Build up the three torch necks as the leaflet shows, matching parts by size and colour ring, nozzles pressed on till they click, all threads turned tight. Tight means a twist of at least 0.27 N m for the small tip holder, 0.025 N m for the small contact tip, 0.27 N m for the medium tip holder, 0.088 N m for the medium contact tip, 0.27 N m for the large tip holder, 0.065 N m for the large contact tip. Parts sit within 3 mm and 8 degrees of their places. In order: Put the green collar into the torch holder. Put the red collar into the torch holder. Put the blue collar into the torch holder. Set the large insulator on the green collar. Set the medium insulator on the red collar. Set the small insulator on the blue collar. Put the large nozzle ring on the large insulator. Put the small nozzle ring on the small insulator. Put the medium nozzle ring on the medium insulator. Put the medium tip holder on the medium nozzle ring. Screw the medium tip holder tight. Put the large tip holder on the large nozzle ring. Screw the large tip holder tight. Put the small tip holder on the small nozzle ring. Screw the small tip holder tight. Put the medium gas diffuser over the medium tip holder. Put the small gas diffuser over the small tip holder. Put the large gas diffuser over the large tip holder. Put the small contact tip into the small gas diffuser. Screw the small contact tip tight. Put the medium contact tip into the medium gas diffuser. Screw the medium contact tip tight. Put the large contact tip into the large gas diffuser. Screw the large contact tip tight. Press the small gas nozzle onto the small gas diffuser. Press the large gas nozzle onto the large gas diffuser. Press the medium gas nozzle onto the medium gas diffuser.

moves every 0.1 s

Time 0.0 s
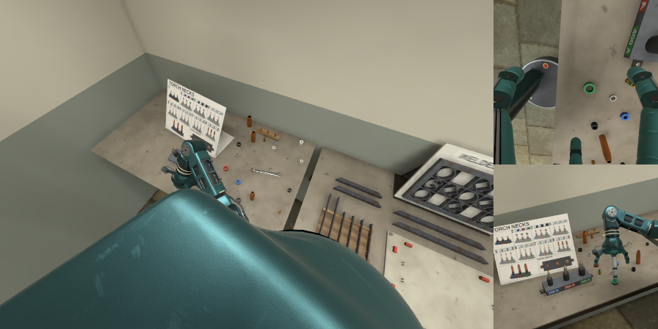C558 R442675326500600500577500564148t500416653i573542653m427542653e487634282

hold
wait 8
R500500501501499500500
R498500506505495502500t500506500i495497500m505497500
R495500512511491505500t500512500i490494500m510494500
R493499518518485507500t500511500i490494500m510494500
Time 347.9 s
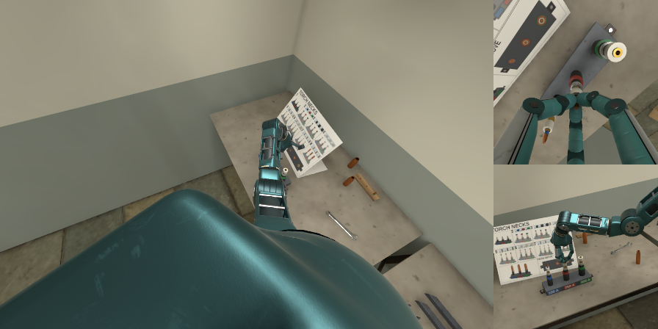C558 R540679375500600500415500448003t500491651i509505652m491505652e516624300

Rt500499499i501500499m499501499
Rt500499499i501501499m499501499
Rt500495499i505503499m495503499
Rt500492501i507504500
Rm495503500
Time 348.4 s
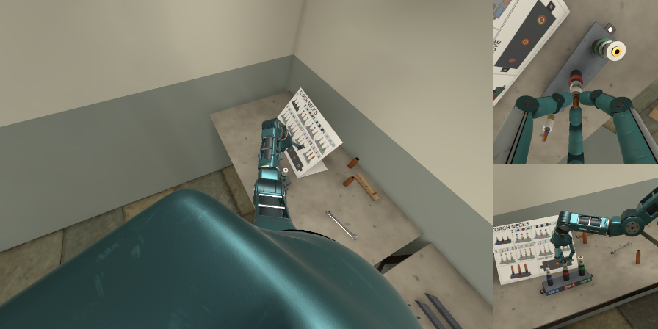C558 R539679375500600500415500448015t500485651i514508652m486508651e516624300

Rt500497502i503502501m497502501
hold
hold
R500499500
R500492500
R501484499
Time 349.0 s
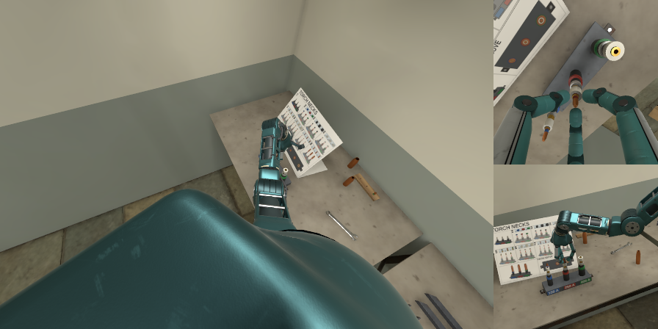C558 R539677375500600500415500448021t500482653i517510653m483510652e516624300

R504481491500498500500t500499500
R508482481500496501500
R513488469499494501500
R518494460499492500500
R519499456500490500500
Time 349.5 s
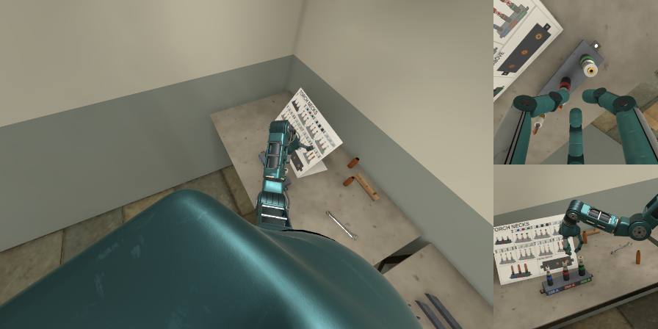C558 R544670365500600500419500442022t500481653i517510653m483510652e519632290

R519500456500490500500
R519502457499491500500
R517503461499492500500
R513503470500494500500
R508502480500496500500
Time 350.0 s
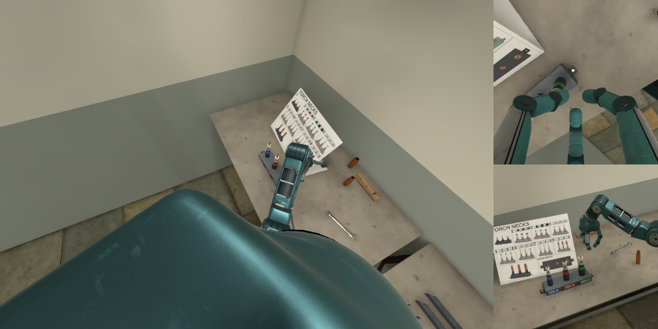C558 R554670341500600501430501429022t500481653i517510653m483510652e521641272

R504501490499497500500
hold
hold
hold
hold
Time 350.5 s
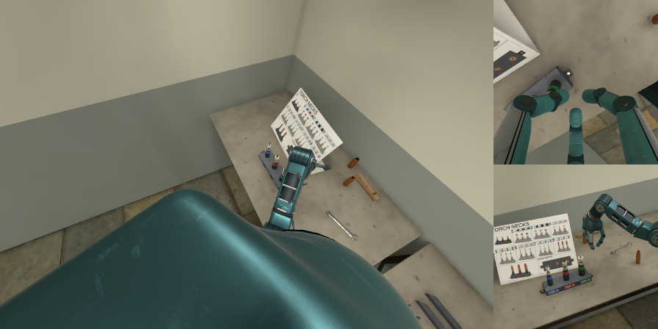C558 R555671339500600500432500427022t500481653i517510653m483510652e521642270

hold
B503500497
B514500490
B528500480
R504502502 B541499471
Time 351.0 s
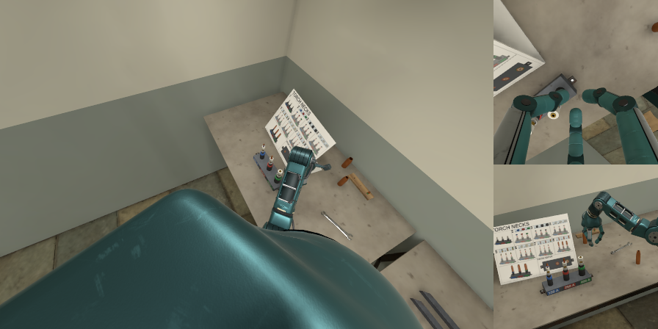C558 R556670339501600500432501427022t500481653i517510653m483510652e521642271

B551498463
R506503503500501501500 B558498459
B561498458
B558498459
B551498463
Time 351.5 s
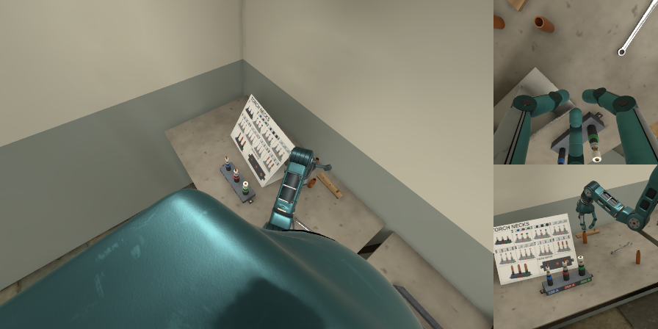C559 R555671338500600500431500427022t500481653i517510653m483510652e517642268

B541499471
B529499480
B515500490
R496498498
hold
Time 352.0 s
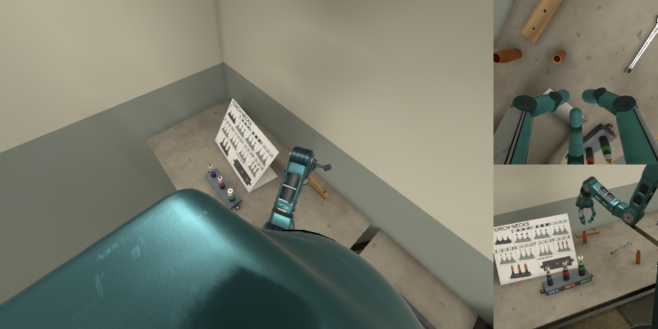C559 R554671338499600500431499427022t500481653i517510653m483510652e520642269

hold
hold
hold
R512506501500502500500
R522511500500504500500
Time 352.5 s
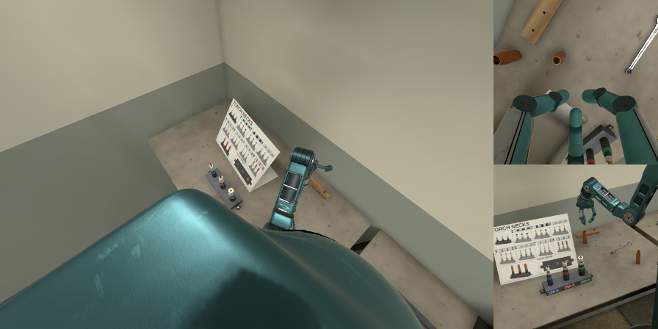C559 R558672338500600500430500429022t500481653i517510653m483510652e521642270

R533517500500506500500
R543522500500508500500
R549525500500509500500
R550526500500510500500
R549527501501510499500
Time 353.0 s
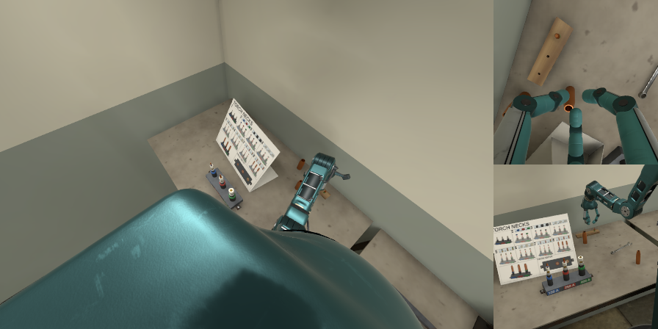C558 R582685339499600499419499441022t500481653i517510653m483510652e530638274

R548527501501509499500
R546529500500509499500
R542530500500508499500
R530527500501506499500
R518521501
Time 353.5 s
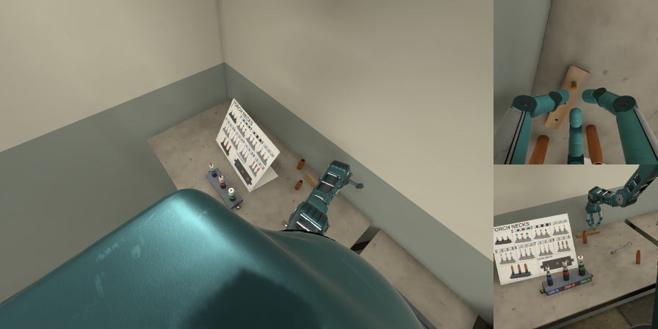C558 R602700338499600499412499452022t500481653i517510653m483510652e544629281

R508512501
R502503500500501499500
R499500499500501499500
hold
R500501500
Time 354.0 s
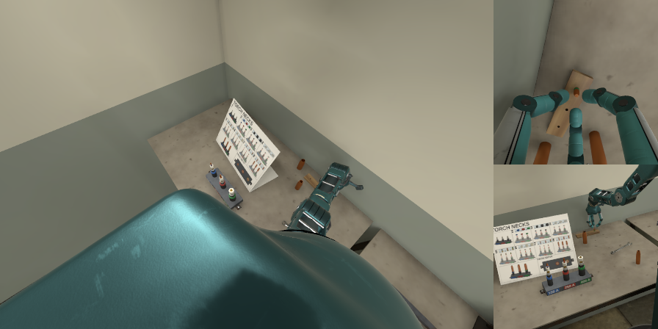C558 R604702339500600500412500453022t500481653i517510653m483510652e546627283

R499509500
R498517499t500503500i497498500m502499500
R498517500501500499500t500505500i495497500m504498500
R499512500t500505500
R500507500t500505500i495497500m504498500
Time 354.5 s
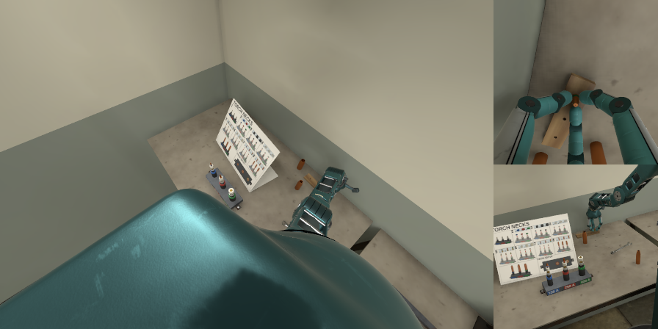C558 R603709338501600500412501453013t500486653i512507653m487508652e547626284

Rt500505500i495497500m504498500
Rt500505500i495497500m504498500
Rt500501500i499499499m504498500
R499499500t500502499i496498498m502499499
R499494500t500506497i492495496m506497497
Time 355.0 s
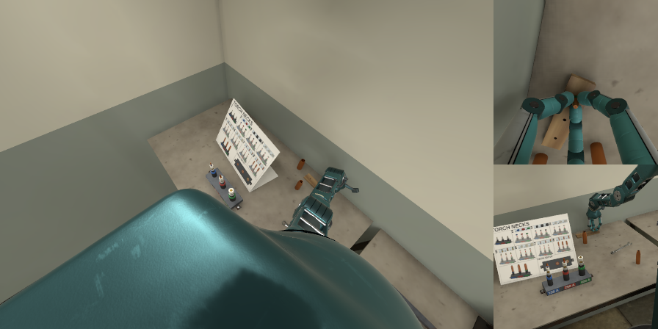C558 R603709338501600500412501453008t500488653i510506653m489506653e547626284

R498486500500499500500t500508496i490494494m507496495
R491478501501498497500
R483472503503496494500i491495495m507496496
R471472504505494491500t500507496m508495495
R462474505507493489500t500508496i489494494m509495495
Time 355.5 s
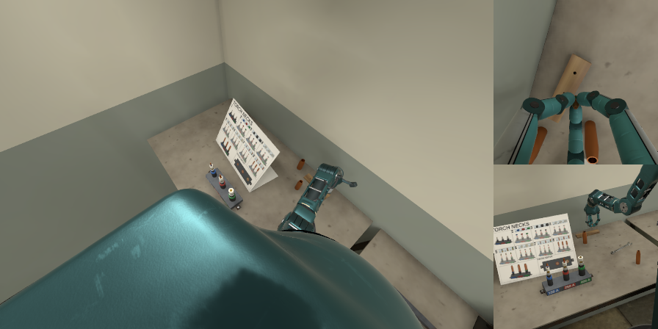C558 R596697340509599505415510448005t500489652i509505653m490506652e535636276

R458479506509492487500t500509495i488493493m510494494
R457484507510491487500
R458487506510491487500
R458489506510491488500
R458490507510491488500
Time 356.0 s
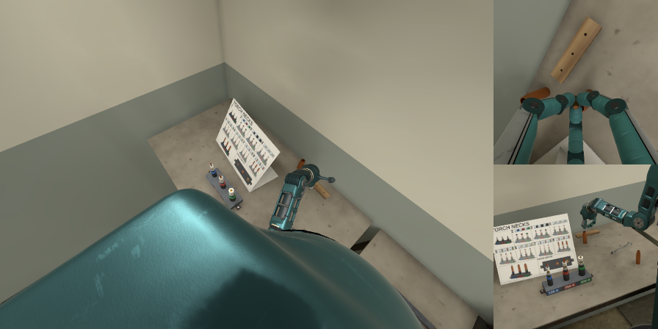C558 R574688344530592525430539440005t500490652i509505653m490506652e517646258

R459491507511491489500
R466493506510493491500
R475495504507495493500
R486498503504497496500t500507496i490494494m509495495
Rt500506497i492495495m507496496
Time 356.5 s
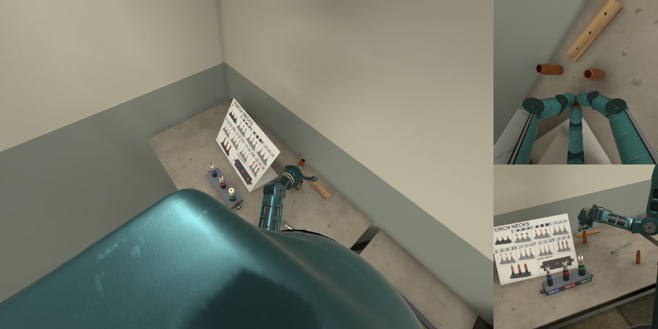C558 R558684347540581542445558441005t500489652i509505653m490506652e511647248

R500500500
hold
hold
R500500500 B495500497
B486500491
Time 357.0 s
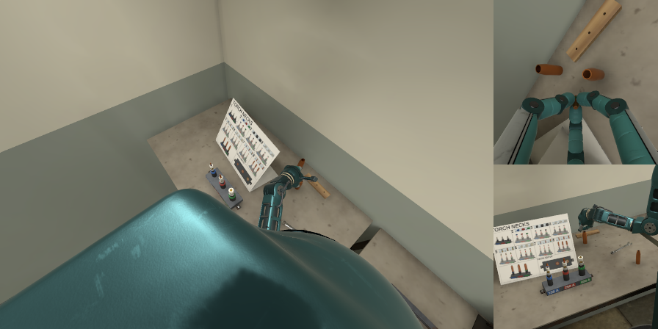C559 R558685347540582542444558440005t500489652i509505653m490506652e510647247

B475500484
B464501477
B454501470
R498498497 B446502465
B440502461
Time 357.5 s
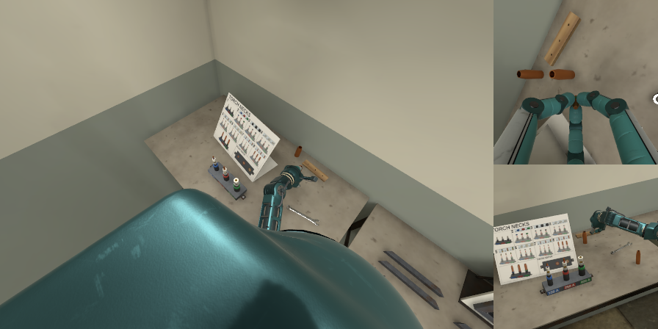C558 R558684347540582542444558440005t500489652i509505653m490506652e513647250

B436502459
B435502457
B435503456
B437502458
R500500500 B442502462
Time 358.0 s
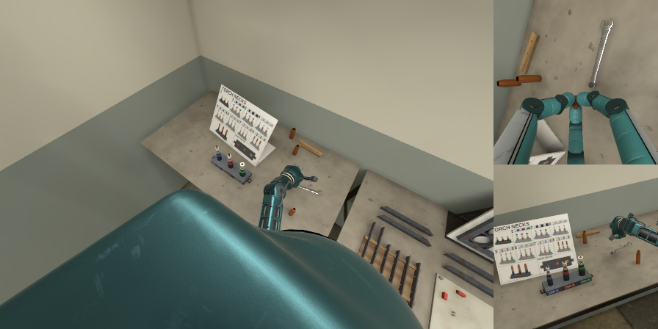C558 R559684347540581542444558441005t500489652i509505653m490506652e513647250

B449502465
B457501471
B467501480
B478501485
R501501502 B489500493
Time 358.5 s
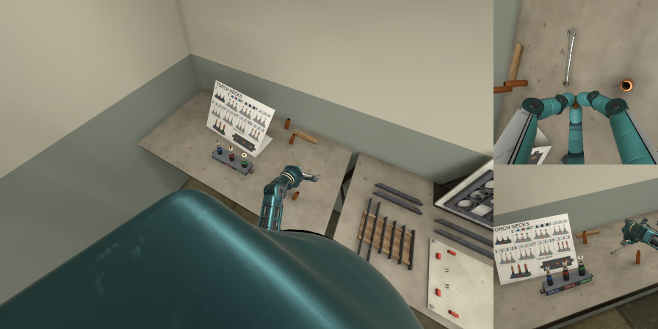C558 R559684347540581542445558441005t500489652i509505653m490506652e512647248

hold
hold
hold
hold
hold
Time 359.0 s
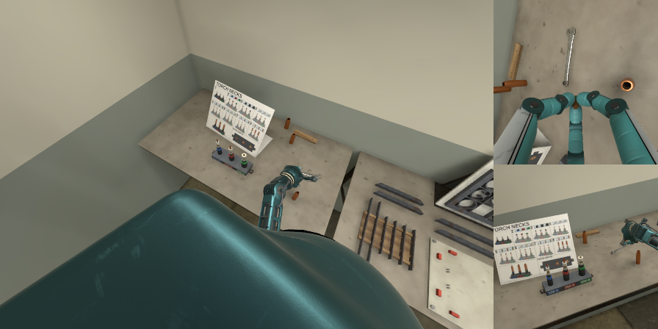C559 R558684347540582542444558440005t500489652i509505653m490506652e510647247

hold
R500500500
hold
hold
R495493503499498501500
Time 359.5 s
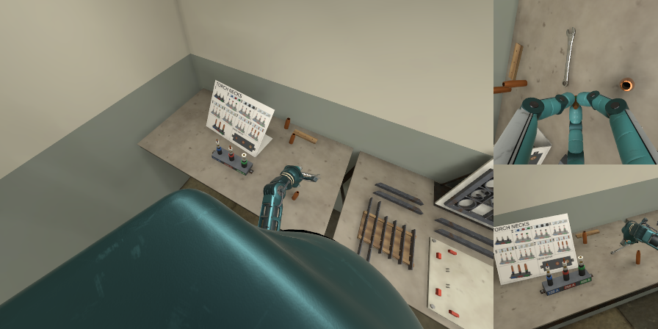C558 R558684347540582542444558440005t500489652i509505653m490506652e511647247

R487485506497496502500
R475482513494493505500
R465483519492490507500
R460486522490488507500
R459489523489487507500
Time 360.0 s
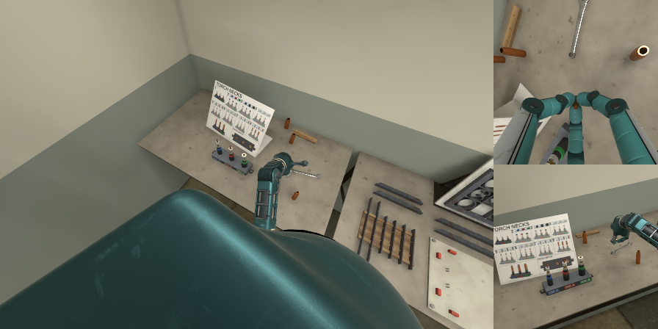C558 R544677354526589537449545427005t500489652i509505653m490506652e511646256

R458490523489487507500t500507497i490494495m509494495
R458491522489487506500t500508496i489493494m510494494
R458492522488487506500t500509496m510493494
R458493523488487506500i489493493
R458494524488487505500i489493493
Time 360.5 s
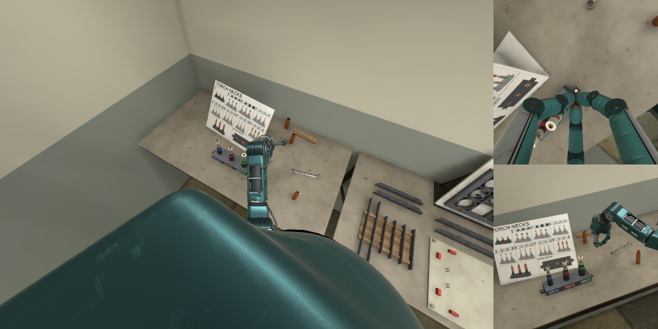C558 R518672368508598519468520407005t500490652i509505653m490506652e509640276

R458496524488487504500
R458499523488488503500
R461502521489489503500
R471506515492491502500
R482509509496494501500
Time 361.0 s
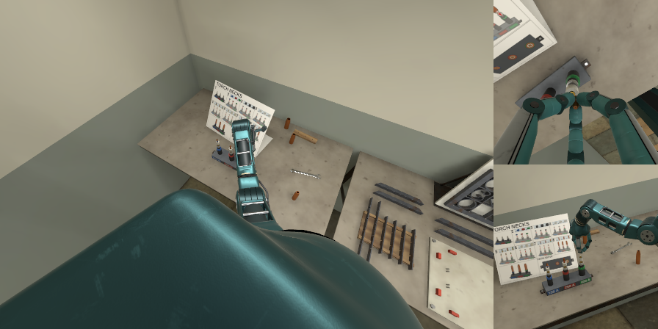C559 R499673377502600501486501401005t500490652i509505653m490506652e503628295

R492507504498498501500
Rt500507496i491494494m508494495
R501500500t500506497i492495496m507495496
Rm507495496
Rm507495496
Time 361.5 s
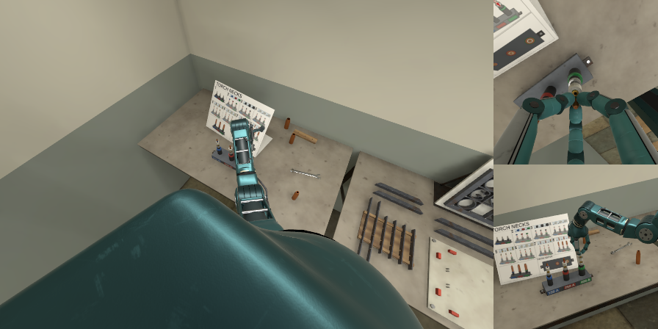C558 R497675378501600499488499401005t500489652i509505653m490506652e502627297

Rm507495496
R500502500
R500505500501500499500
R500508499
R499507500
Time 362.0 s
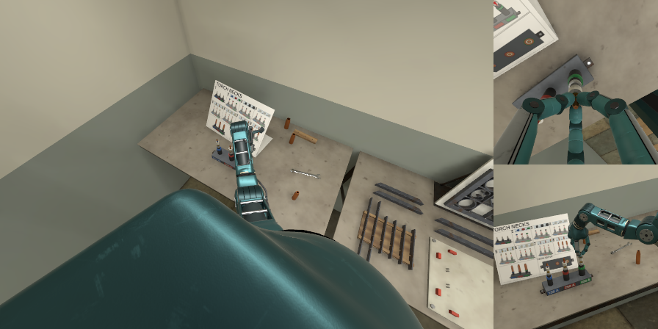C558 R497677378502600500488500401005t500489652i509505653m490506652e502627296

R499505500
hold
R500501500i491494495m507495496
Ri491494495m507495496
Ri492494495m507495496
R500501500499504500500t500507497i490493494m508494496
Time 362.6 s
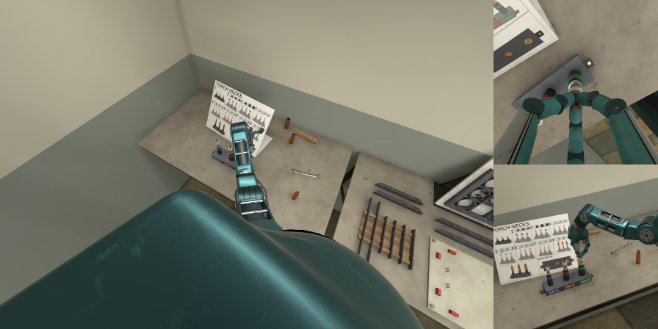C558 R497678378502600500487500401005t500489652i509505653m490506652e502627296

R500501501498511500500t500508496i489493493m509494495
R500501501495522501500t500509496i488493493m510493494
R500501501493533503500m510493494
R501501501492543506500i489493493m510493494
R501501501491550508500i489493493m510493494
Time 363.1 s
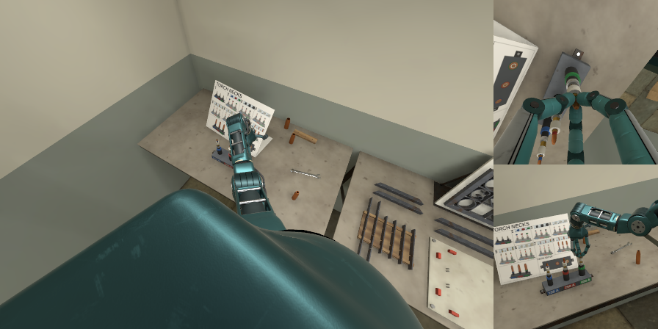C558 R497678378491599490436487424005t500490652i509505653m490506652e500620304

R502501500492554510500
R502501499495556510500
R501501499497556508500
R500501498499556504500
R499500498500556501500
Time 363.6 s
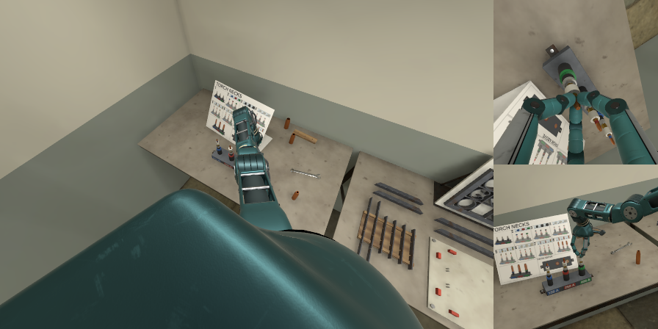C558 R497678378473596503404473507005t500490652i510505653m490506652e502609313

R498500499500556501500
R498500499500556501500
R498500500500556501500
R497500500500556501500
R497500501500556501500
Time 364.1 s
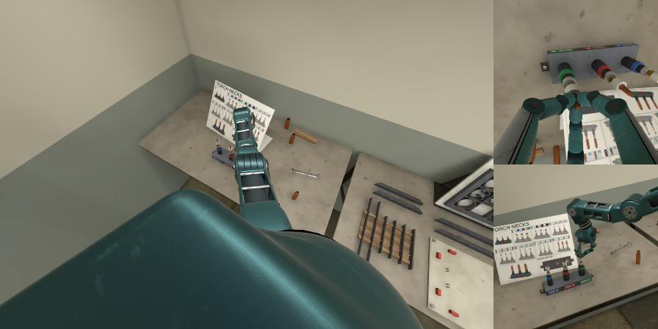C558 R497678378492596527467472590005t500490652i509505653m490506652e502608313

R498500501500555502500
R498500502500556502500
R498500502500556501500
R499500502501556501500
R499500503501556501500
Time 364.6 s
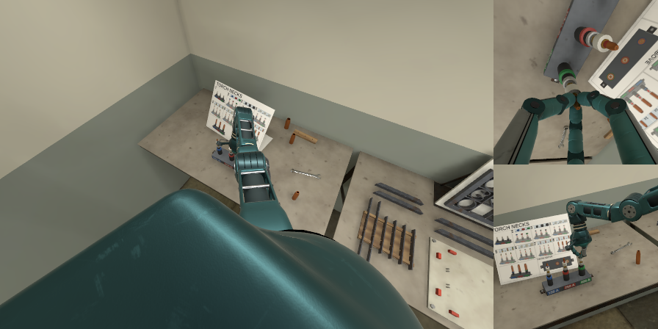C558 R497678378519596521561472574005t500490652i510506653m490506652e503607313

R500500503501556501500
R500500503501556501500t500507496i487493492
R501500503501556501500
R501500503501556501500
R502500502502556501500
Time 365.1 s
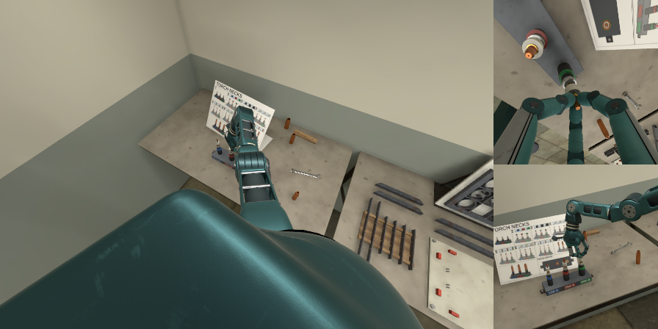C559 R496678378528596495595472484005t500490652i509505653m490506652e503607313

R502500502502557500500
R502500501501556500500
R502500501501554500500
R502500501501550500500
R502500500501537500500
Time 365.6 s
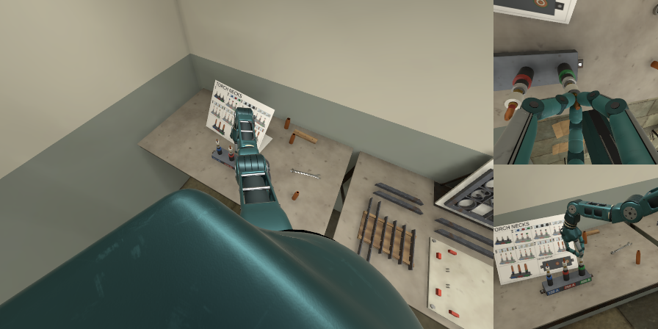C559 R497678378511596475540472412005t500490652i509505653m490506652e503609312

R501500500501518500500
hold
hold
Rt500505498i490495495m509496495
R500500499500498500500t500502499i497498498m503499498
R500500499500493500500t500499500i501500500m499500500
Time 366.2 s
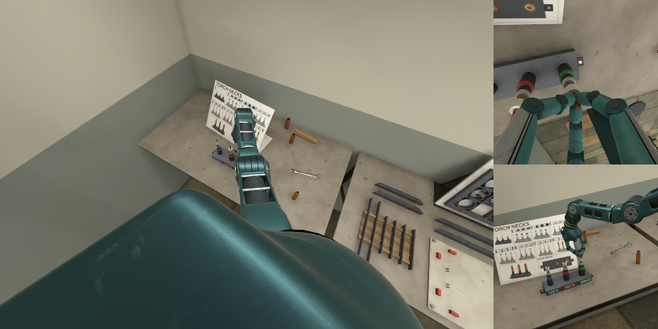C558 R497678379509596475533473409006t500490652i510506653m490506652e503610312

R499500499500485500500t500499500i501501500m499501500
R499500498500468500500t500498500i501501500m499501500
R499500497500451500500t500498500i502501500m498501500
R499500498501442500500t500497500i502501500
R499500498501441501500
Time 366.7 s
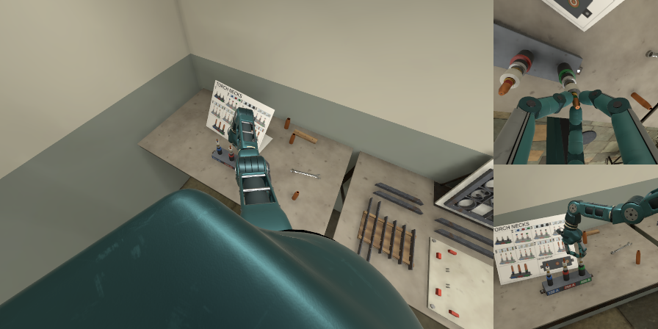C558 R497678378524596487582473450012t500486652i512507653m487507652e503610312

R500499498500441501500i502501500
R501499499500441501500i502501499
R501499499500441500500t500499500
R501500499499441500500m499500500
R501500499499441499500
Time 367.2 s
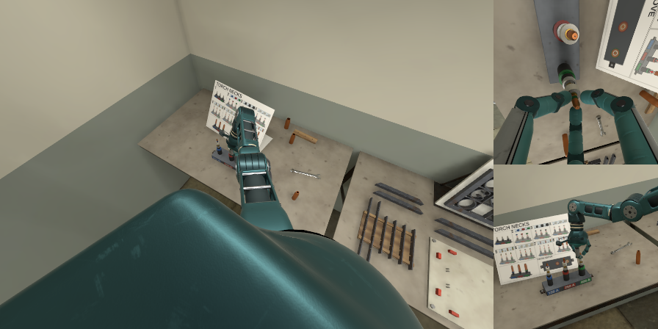C558 R497678378522596515581474552015t500484652i514508652m487508652e503607314

R502499499500441500500
R502499498500441500500
R502499499500442499500
R501500499499442499500
R501500500499441499500
